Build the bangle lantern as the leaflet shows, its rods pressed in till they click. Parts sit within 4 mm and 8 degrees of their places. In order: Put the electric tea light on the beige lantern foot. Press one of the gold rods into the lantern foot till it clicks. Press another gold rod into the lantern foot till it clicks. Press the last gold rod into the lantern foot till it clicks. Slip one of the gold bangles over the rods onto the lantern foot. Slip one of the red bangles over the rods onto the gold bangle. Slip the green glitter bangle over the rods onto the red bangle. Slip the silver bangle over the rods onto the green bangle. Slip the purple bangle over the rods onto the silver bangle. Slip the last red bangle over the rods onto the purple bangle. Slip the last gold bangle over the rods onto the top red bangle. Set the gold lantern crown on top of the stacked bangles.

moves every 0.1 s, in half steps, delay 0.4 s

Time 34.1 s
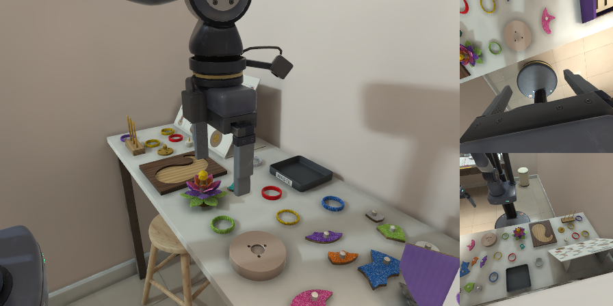C526 R497554345501600500551500414110e419466328

hold
B502503500
B507511500
B513522500
B520532500
B525540500
R500500503 B530547500
B532551500
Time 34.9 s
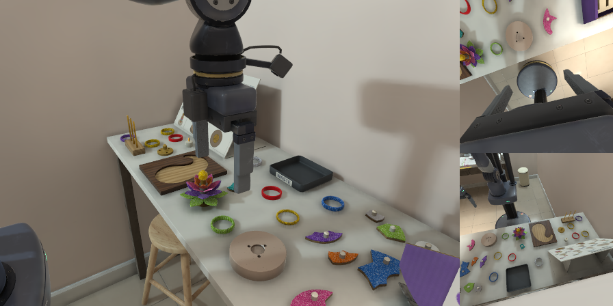C526 R497554350501600500551500414110e419466334

B534554500
B533553499
B532550499
B529546500
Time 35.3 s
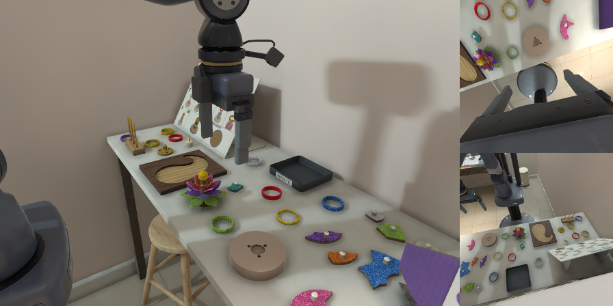C526 R498554374501600500551500414110e420466357

B525540500
B520532500
B513522500
B506511500
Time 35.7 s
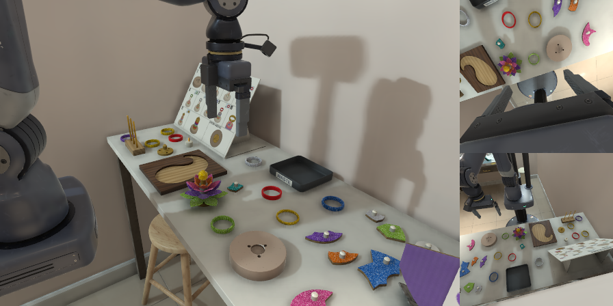C526 R499554400501600500551499414110e421466383

hold
hold
hold
hold
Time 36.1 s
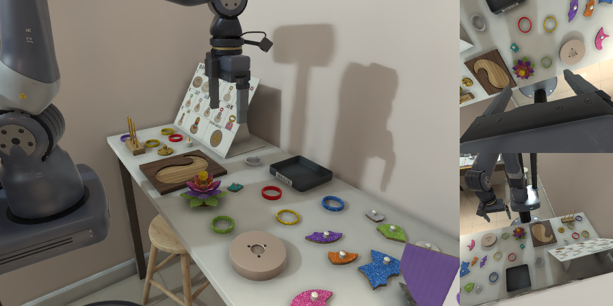C526 R499554413501600500550499414110e421466395

R492508516500500500460
R485518537500500500460
R478530560500500500460
R472538575500500500460
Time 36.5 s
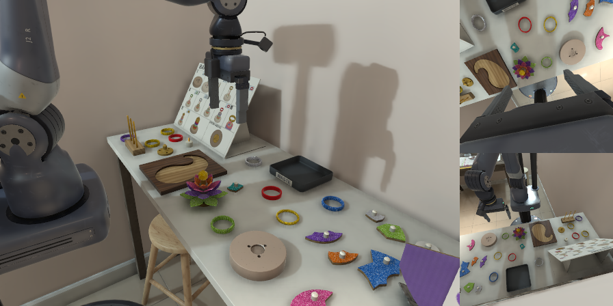C526 R499554412501600500550500414110e421466395

R468542583500500500460
R468542586
R467544589
R467544589
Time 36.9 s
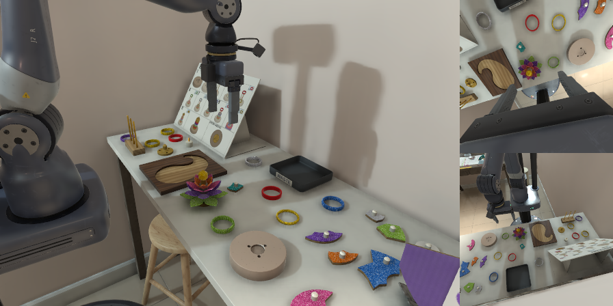C526 R496559422501600500550499414084e421467397

R468542586
R469542584
R469542584
R469542584
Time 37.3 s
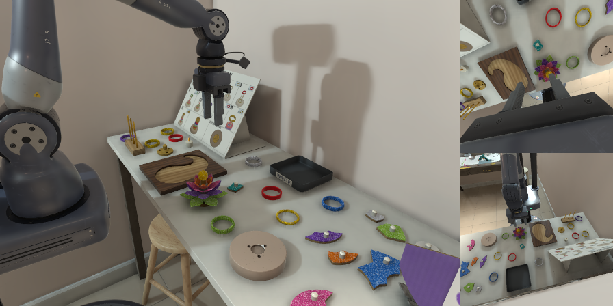C526 R488570444500600499550499414049e425469406

R468542586
R468544586
R469544584
R469542584
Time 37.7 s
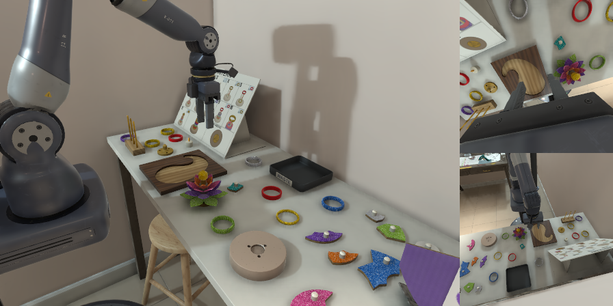C526 R481580463500600499550499414049e429473417

R468542586
R468542586
R469542584
R469542584
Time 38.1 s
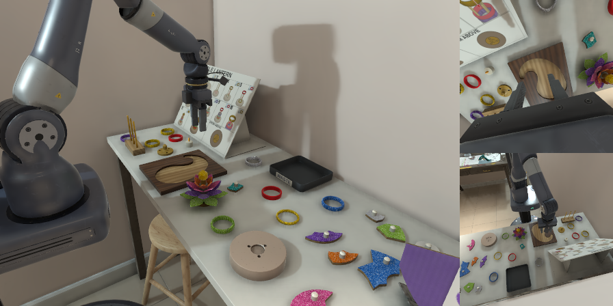C526 R474589482500600499550499414049e431480430

R469542584
R471540580
R476536564
R483530543
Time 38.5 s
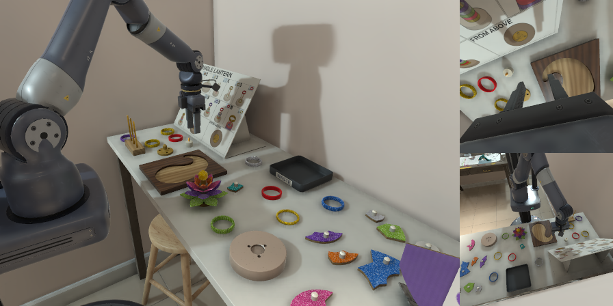C526 R467599502500600499550499414049e432489444

R492518519
R498510504
R499502498
hold
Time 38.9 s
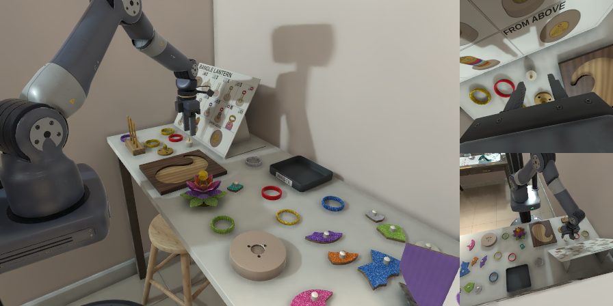C526 R462607516500600500551499414049e431499455

hold
hold
hold
hold
R499496496
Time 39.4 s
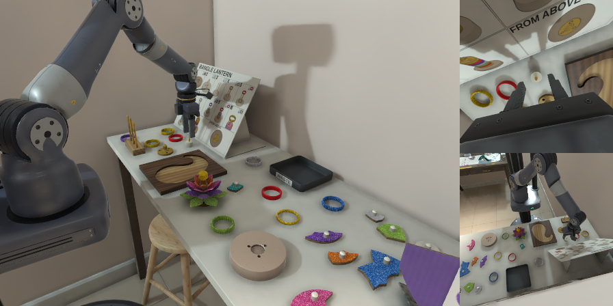C526 R462609517500600500550500414049e431500456

hold
hold
R500498497
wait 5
R500520500
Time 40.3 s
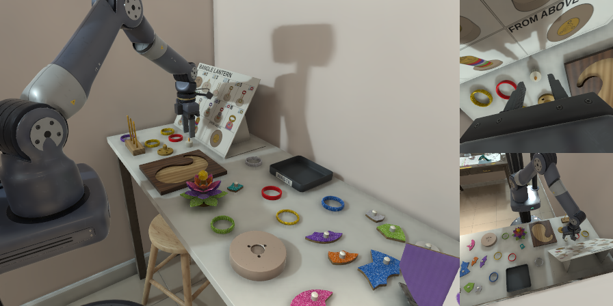C526 R462609517500600500550500414049e431500456

R498542501
R498546501
R499534498500500500474
R500520497
R500508497
R500502497
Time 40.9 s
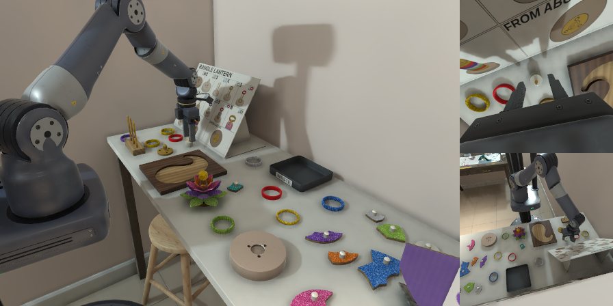C526 R461616518500600500550500414049e432504458

hold
hold
hold
R498500497500500500495
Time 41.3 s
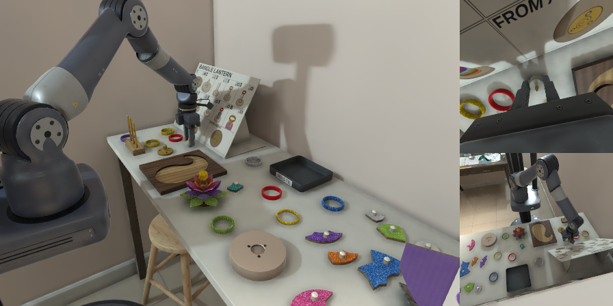C526 R462619517500600500550500414027e433506459

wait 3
R501478494
R505456486
R517448454
R529454420
R535458405
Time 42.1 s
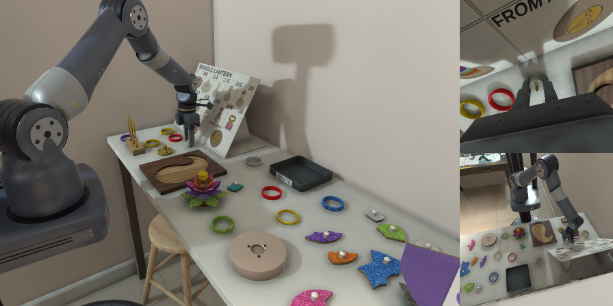C526 R461619517500600500550500414026e433505459

R535458402
R535458402
R535458402
R535460402
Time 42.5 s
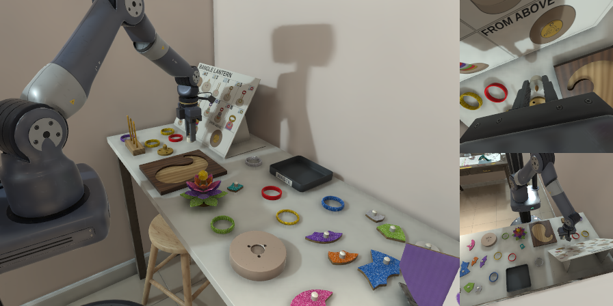C526 R465610508500600500550500414026e433496451

R535462402
R535466402
R537470398
R536474399
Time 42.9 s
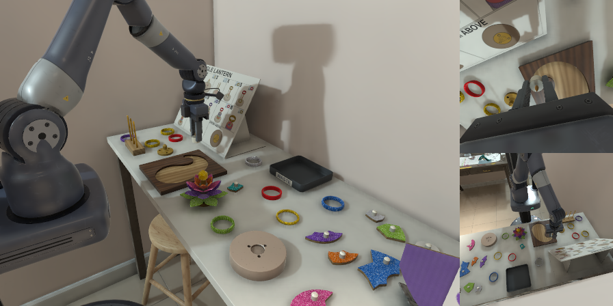C526 R474600484500600500551500414026e435483433

R537476398
R538480395
R538484395500500500500
R537490398
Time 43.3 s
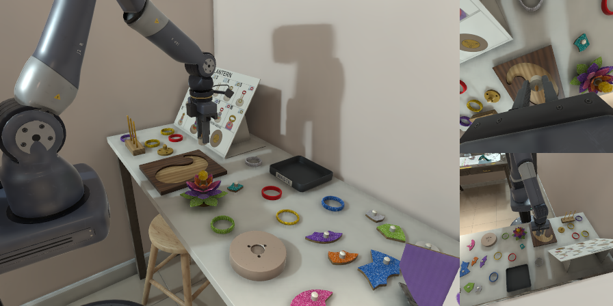C526 R482593463500600500551500414026e435476420

R539494397
R537498398
R537504398
R539510397
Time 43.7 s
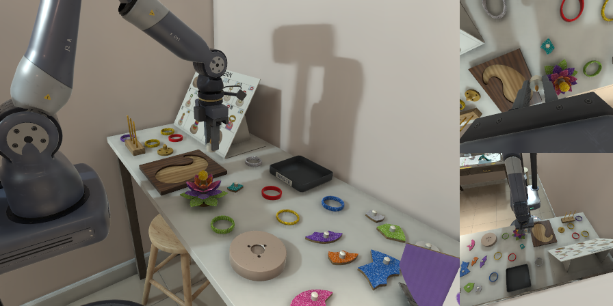C526 R490589440500600501551500414026e436473409

R538514399
R539518397
R538520399
R537520398
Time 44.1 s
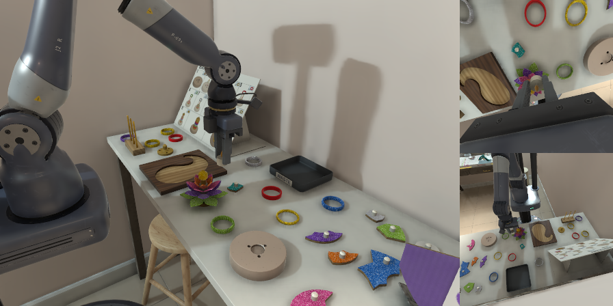C526 R498589418500600501551500414026e439474400

R537520401
R537524401
R535530407
R523538439
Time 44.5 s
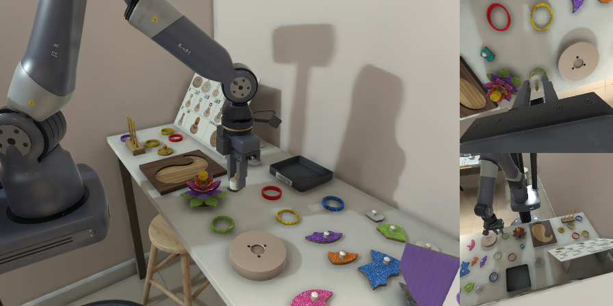C526 R507593395500600500551500414026e447477391

R511546469
R503534490
R499516498500500500500
hold
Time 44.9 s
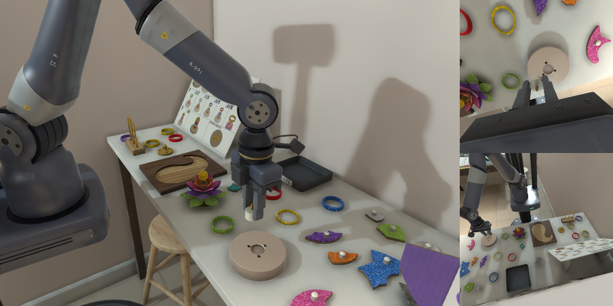C526 R514599374500600500551500414026e455483382

hold
hold
hold
hold
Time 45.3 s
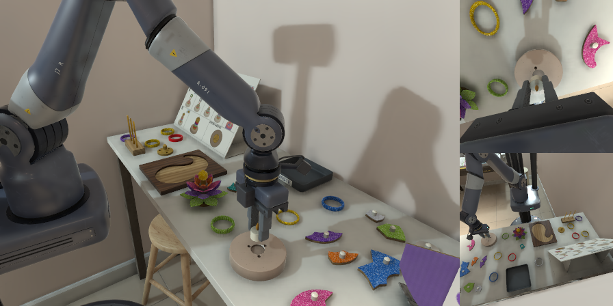C526 R515606372500600500551500414026e458486381

R498500501
hold
R498500501
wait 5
R501512494
R501526489
R501526492
R500520497
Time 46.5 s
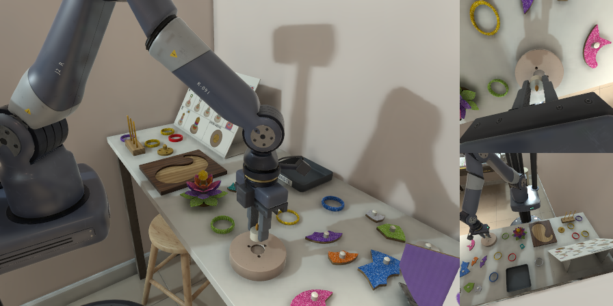C526 R515606372500600500551500414026e458486381

R500516500
R500512500
R500508500
R498508501
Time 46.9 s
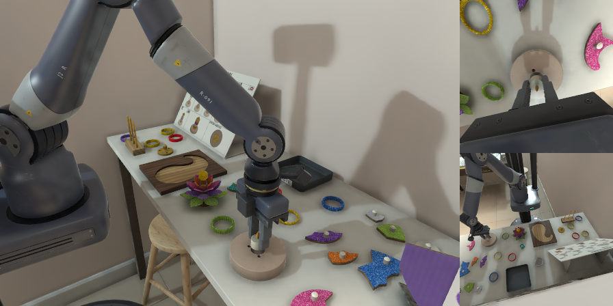C526 R516611371500600500551500414026e461489380

hold
R497500500
hold
hold
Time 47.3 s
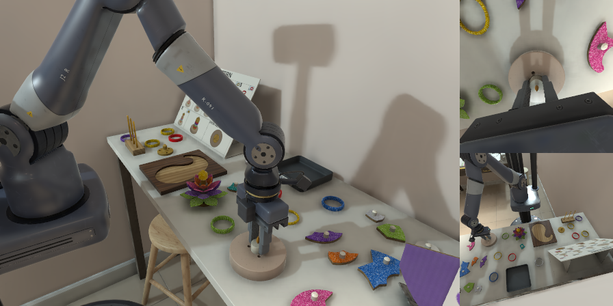C526 R516614371500600500551500414026e463490380

R497500500500500500513
hold
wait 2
R500496500
R500478500
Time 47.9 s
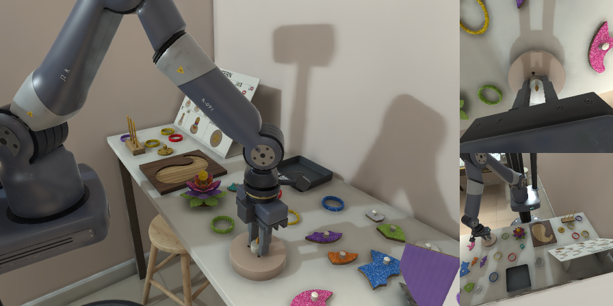C526 R516614371500600500551500414031e462490380

R496456505500498500485
R481442525502494499500
R464440548503488498500
R450452566502482496500
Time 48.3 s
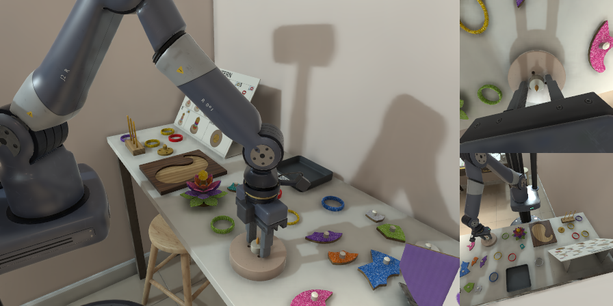C526 R516613371500600500551500414039e462489380

R440466577504478495500
R435472583504476495500
R437474582505478496500
R438476583505478496500
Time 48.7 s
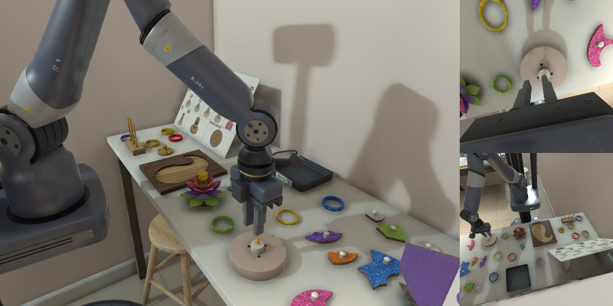C526 R511601378501600501556500417024e451480385

R438476583506478495500
R435476583508476497500
R435476583506476498500
R436478585506478498500
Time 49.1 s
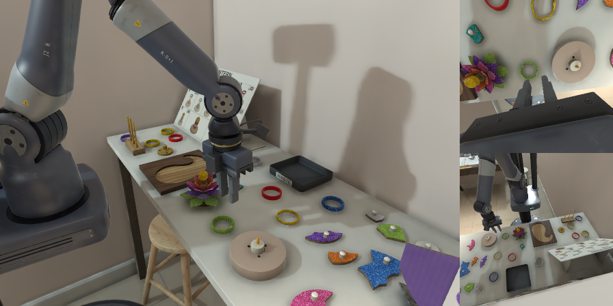C526 R497595396505600504570500428024e437472393

R438480583508478497500
R438482583508476497500
R436482587506476498500
R436484585506476498500
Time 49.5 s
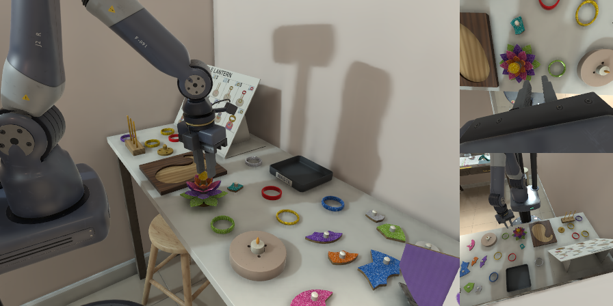C526 R483590415507599509581500442024e424467397

R436486585506476498500
R436488585507478499500
R435490589509476498500
R436492587509476498500
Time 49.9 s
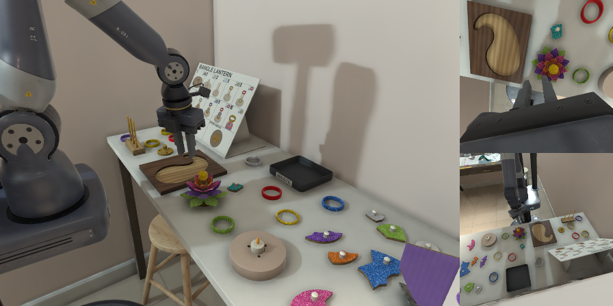C526 R469586434507599514590499457024e414465399

R436492587508476501500
R436494587508476501500
R436496587507476499500
R435498589507476499500
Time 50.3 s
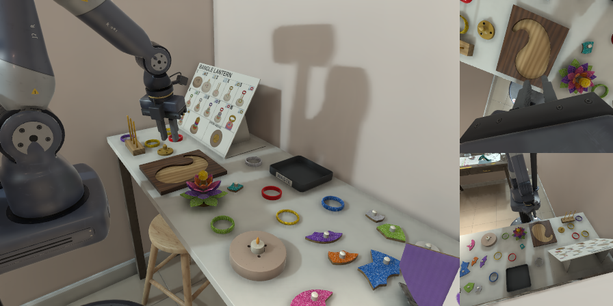C526 R455584453506598520596499474024e410465401

R435500589508478501500
R436500587508478501500
R435498589508476501500
R436498587507476502500
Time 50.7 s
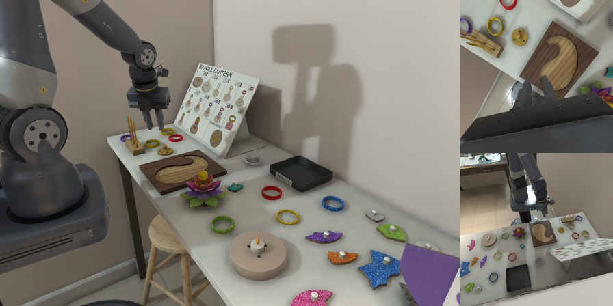C526 R440583472503597525600499492024e409466407

R436500585507478502500
R450504569507482502500
R464506548507486502500
R484508525
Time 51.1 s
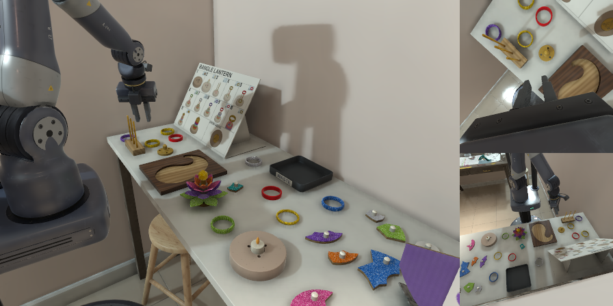C526 R426583491498595530600499509024e408468417

R496508508
hold
R502500499500500500500
hold
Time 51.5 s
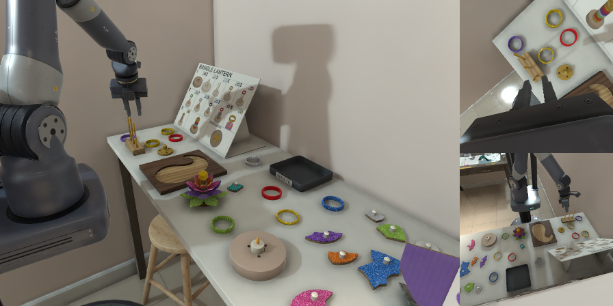C526 R416584504493594533598500521024e407471425

R500500497
hold
hold
hold
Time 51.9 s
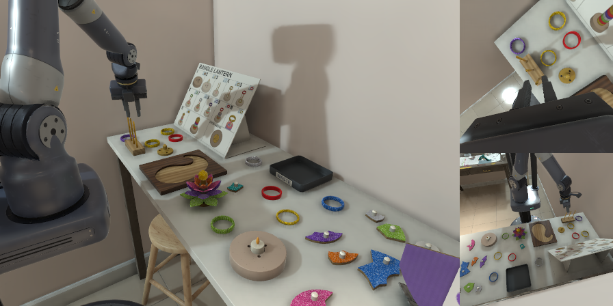C526 R416585505493594533598500521024e407471426

hold
hold
hold
R502498496
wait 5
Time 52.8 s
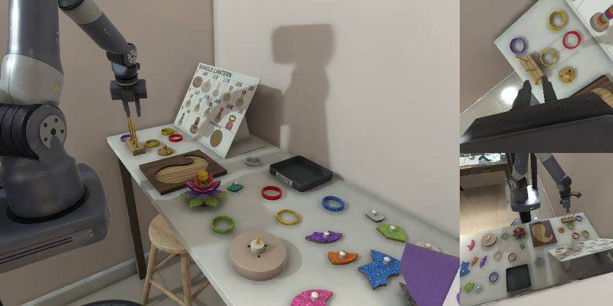C526 R416585504493594533598500521024e407471425

hold
R497526500
R494554499
R496558498
R498544497500500500476
R500526497
R500512497
hold
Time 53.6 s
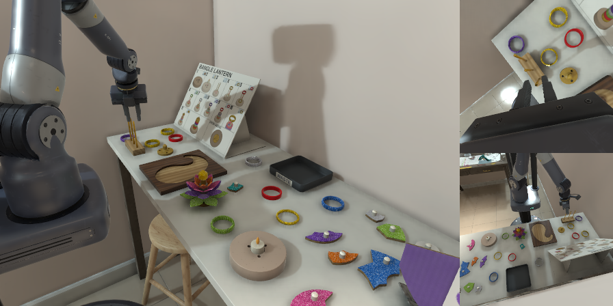C526 R415593504493594533598500521024e408474432

hold
hold
hold
hold
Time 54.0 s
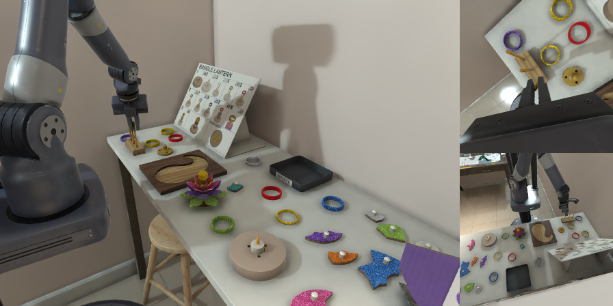C526 R415598504493594533598500521006e408476435

R500490497
R500478497
R502464499
R502458496
R517454479500498500500
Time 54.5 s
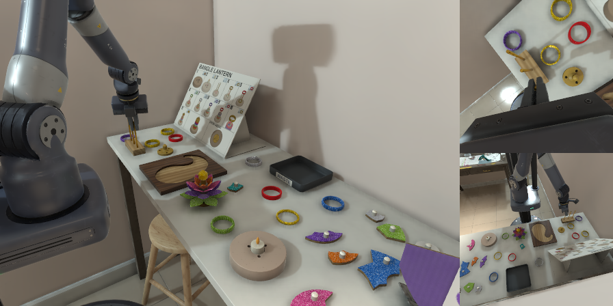C526 R415598504493594533598500521005e408475434

R533456457500496500500
R548460438500494500500
R558466428500494500500
R563468421500494500500
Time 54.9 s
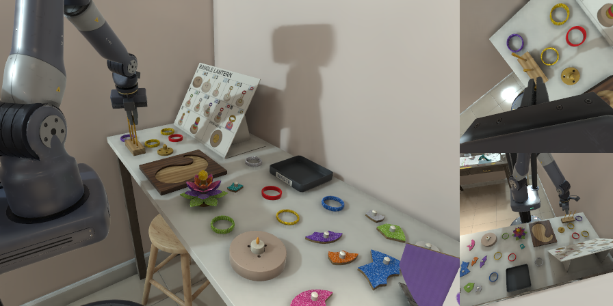C526 R415590504493594533598500522005e408472427

R564468420500492500500
R564470420500492500500
R564470420497492500500
R563472421497494500500
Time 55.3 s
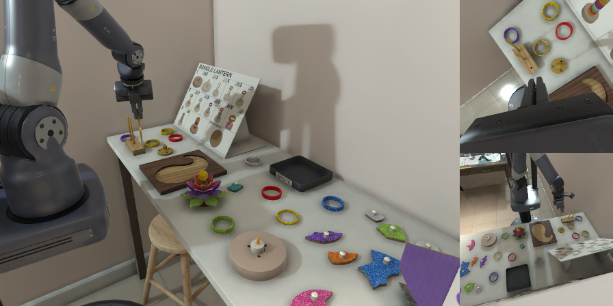C526 R426582490491594533597500526005e409467413

R564474420500494500500
R566476419500492500500
R568478417499492498500
R566482419499492498500
